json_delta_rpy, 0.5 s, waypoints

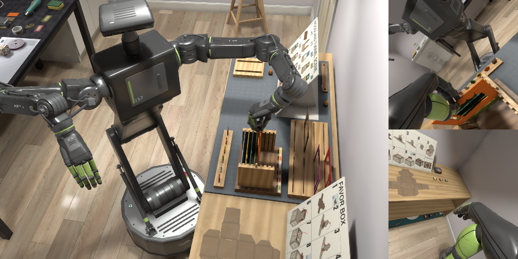R 374 -343 383, 0 0 -100, 100 0 0, 96, tips 15 -12 123, 21 106 124, 4 106 125, -13 107 122, -28 104 102. L 462 255 259, 14 -12 -98, 73 69 2, 0, tips 15 -40 124, 24 -54 125, 6 -53 125, -10 -41 59, -21 -40 54. Base. Camera 1189 -407 1332, -59 32 -74, 54 84 -7

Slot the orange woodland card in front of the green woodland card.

{"right": {"position": {"x": 0.2, "y": 0.0, "z": 0.0}}, "left": {"position": {"x": 9.8, "y": 0.4, "z": -39.9}, "rotation": {"roll": 2.4, "pitch": 2.6, "yaw": 0.1}, "thumb": {"thumb_x": 0.1, "thumb_y": -6.2, "thumb_z": -2.0}, "index": {"index_x": -0.5, "index_y": 2.3, "index_z": -0.8}, "middle": {"middle_x": -0.2, "middle_y": 3.7, "middle_z": -1.7}, "ring": {"ring_x": 0.3, "ring_y": 0.1, "ring_z": 0.1}, "little": {"little_x": 0.4, "little_y": 0.6, "little_z": 0.6}}}
